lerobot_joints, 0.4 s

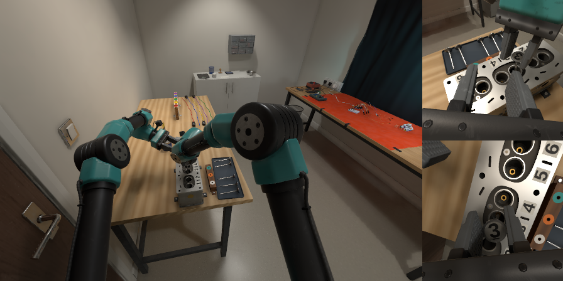R joints -32 50 96 -35 22 -157, 673 119 171, 34 28 -90, 60 -80 -2, 31. L joints 5 60 46 46 99 55, 740 184 214, -27 -90 -33, -91 35 -23, 40. Camera 57 -1 737, 81 -1 -59, -1 -100 0
{"right_j1.pos": -31.9, "right_j2.pos": 49.7, "right_j3.pos": 96.3, "right_j4.pos": -35.3, "right_j5.pos": 22.4, "right_j6.pos": -156.8, "right_grip.pos": 33, "left_j1.pos": 5.2, "left_j2.pos": 59.6, "left_j3.pos": 45.8, "left_j4.pos": 45.8, "left_j5.pos": 99.1, "left_j6.pos": 55.1, "left_grip.pos": 42}

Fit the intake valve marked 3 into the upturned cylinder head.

{"right_j1.pos": -30.6, "right_j2.pos": 51.9, "right_j3.pos": 98.5, "right_j4.pos": -42.2, "right_j5.pos": 18.6, "right_j6.pos": -150.5, "right_grip.pos": 1, "left_j1.pos": 5.2, "left_j2.pos": 59.6, "left_j3.pos": 45.8, "left_j4.pos": 45.8, "left_j5.pos": 99.1, "left_j6.pos": 55.1, "left_grip.pos": 42}
